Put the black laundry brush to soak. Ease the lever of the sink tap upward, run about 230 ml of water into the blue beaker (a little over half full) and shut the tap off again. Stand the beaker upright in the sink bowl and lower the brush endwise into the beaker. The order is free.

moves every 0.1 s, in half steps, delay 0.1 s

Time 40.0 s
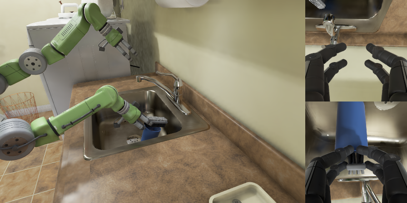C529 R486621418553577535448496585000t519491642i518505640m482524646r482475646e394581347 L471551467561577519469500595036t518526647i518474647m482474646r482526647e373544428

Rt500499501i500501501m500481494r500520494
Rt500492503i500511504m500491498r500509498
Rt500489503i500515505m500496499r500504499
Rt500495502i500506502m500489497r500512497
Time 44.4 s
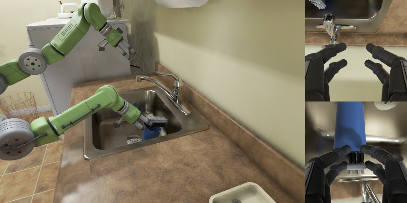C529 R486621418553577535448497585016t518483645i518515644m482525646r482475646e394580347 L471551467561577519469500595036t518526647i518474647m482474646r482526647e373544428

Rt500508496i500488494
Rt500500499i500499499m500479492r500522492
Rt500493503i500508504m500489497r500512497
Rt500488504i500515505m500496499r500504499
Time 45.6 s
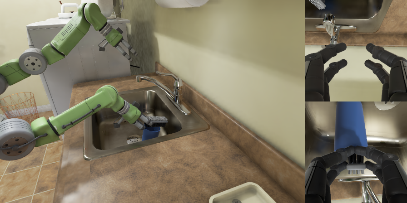C529 R486621418553577535448497585000t518492641i518504640m482524646r482476646e394580347 L471551467561577519469500595036t518526647i518474647m482474646r482526647e373544428

Rt500490504i500514505
Rt500498501i500502500m500487496r500513496
Rt500509497i500486494m500477492r500523492
Rt500512495i500481492m500473490r500527490
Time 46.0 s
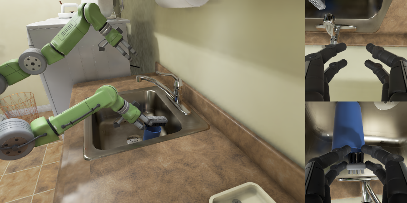C529 R486621418553577535448497585017t518484644i518516645m482525646r482475646e394580347 L471551467561577519469500595036t518526647i518474647m482474646r482526647e373544428

Rr500527490
Rt500504498i500494498
Rt500498501i500502502m500482494r500519494
Rt500492504i500512505m500492498r500508498
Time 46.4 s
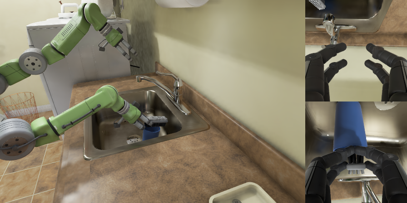C529 R486621418553577535448497585000t518492641i518504640m482524646r482476646e394580347 L471551467561577519469500595036t518526647i518474647m482474646r482526647e373544428

Rt500490504i500515505m500496499r500504499
Rt500497501i500504501m500488496r500513496
Rt500508496i500489495m500477492r500523492
Rt500513495i500482492m500473490r500527490
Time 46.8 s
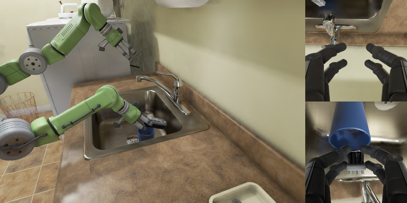C529 R486621418553577535448496585016t518484645i518515644m482525646r482475646e394580347 L471551467561577519469500595036t518526647i518474647m482474646r482526647e373544428

Rt500509496i500487494
Rt500504498i500494497m500474490
Rt500498501i500502501m500482494r500519494
Rt500491503i500511504m500492498r500509498
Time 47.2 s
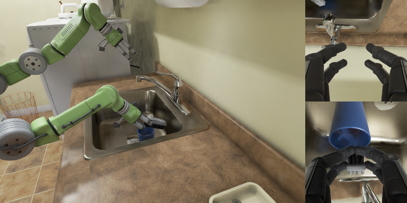C529 R486621418553577535448496585000t518492642i518504640m482523646r482475646e394580347 L471551467561577519469500595036t518526647i518474647m482474646r482526647e373544428

Rt500489503i500515505m500496499r500505499
Rt500497501i500504502m500488497r500513497
Rt500509497i500489496m500477492r500523492
Rt500513495i500482492m500473489r500527489
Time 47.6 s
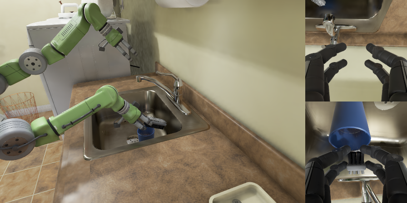C529 R486621418553577535448496585016t518483644i518515644m482525646r482475646e394580347 L471551467561577519469500595036t518526647i518474647m482474646r482526647e373544428

Ri500487494
Rt500504498i500494497m500474490r500526490
Rt500498501i500502501m500482494r500518494
Rt500491503i500511504m500492498r500508498
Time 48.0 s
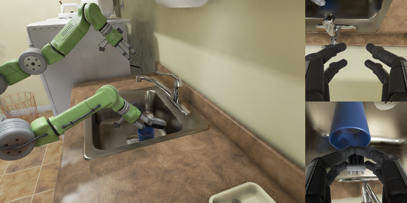C529 R486621418553577535448496585000t518492641i518504640m482524646r482476646e394580347 L471551467561577519469500595036t518526647i518474647m482474646r482526647e373544428

Rt500489504i500515505m500496499r500504499
Rt500497501i500504502m500487497r500513497
Rt500509497i500489496m500477492r500523492
Rt500513494i500482492m500473489r500527489
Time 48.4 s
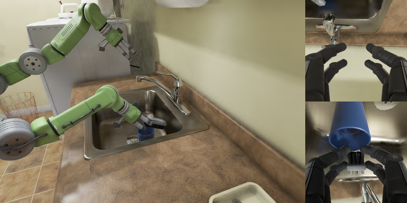C529 R486621418553577535448496585016t518483645i518515644m482525646r482475646e394580347 L471551467561577519469500595036t518526647i518474647m482474646r482526647e373544428

Rt500509496i500487494m500474490r500527490
Ri500494497m500474490
Rt500498501i500502501m500482494r500518494
Rt500491504i500511505m500492498r500508498
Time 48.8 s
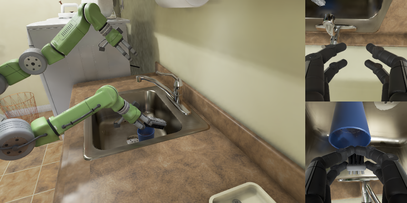C529 R486621418553577535448496585000t518492641i518504640m482524646r482476646e394580347 L471551467561577519469500595036t518526647i518474647m482474646r482526647e373544428

Rt500489504i500515505m500496499r500504499
Rt500497501i500504501m500487496r500513496
Rt500509496i500489495m500477492r500523492
Rt500513495i500482492m500473490r500527490
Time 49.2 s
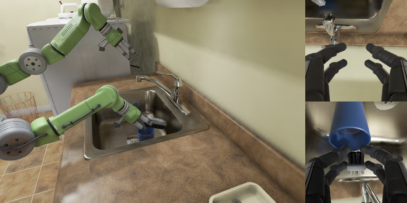C529 R486621418553577535448496585016t518483645i518515644m482525646r482475646e394580347 L471551467561577519469500595036t518526647i518474647m482474646r482526647e373544428

Ri500487494
Ri500494497
R496498497500500498500t500498501i500502501m500482494r500518494
R495500495503500496500t500491503i500512505m500492498r500508498
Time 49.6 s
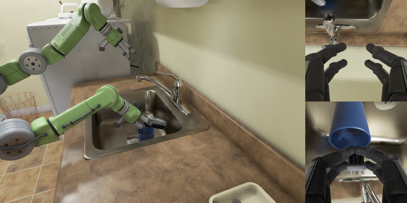C529 R486621418553577535448496585000t518492642i518504640m482524646r482476646e394580347 L471551467561577519469500595036t518526647i518474647m482474646r482526647e373544428

R489500492505500495500t500489503i500515505m500496499r500504499
R485502488505500491500t500496501i500506502m500489497r500511497
R479504487508500487500t500508497i500490496m500479493r500521493
R478504487508500485500t500514495i500482492m500473490r500527490
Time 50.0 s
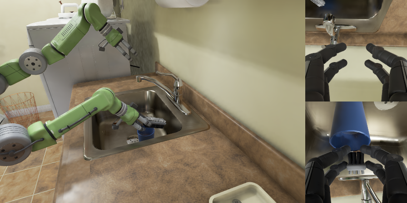C529 R485621417556574537448497585017t518483645i518516644m482525646r482475646e390585344 L471551467561577519469500595036t518526647i518474647m482474646r482526647e373544428

R478506487508500485500t500510496
R479506487510500485500i500493497
R479508487510500485500t500499500i500500501m500480493r500521493
R480508485508500485500t500493503i500509504m500490497r500510497
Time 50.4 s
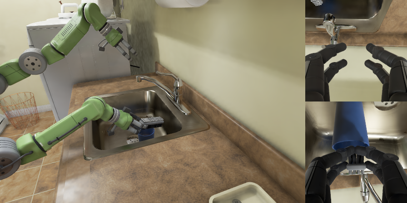C529 R480623414564565542448497585000t518492641i518504640m482524646r482476646e382593338 L471551467561577519469500595036t518526647i518474647m482474646r482526647e373544428

R482506485508500487500t500489504i500514505m500496499r500504499
R483500488505500491500t500495502i500507502m500489497r500511497
R485494490t500505498i500492496m500479493r500521493
R493478495497500504500t500512495i500483492m500473490r500527490
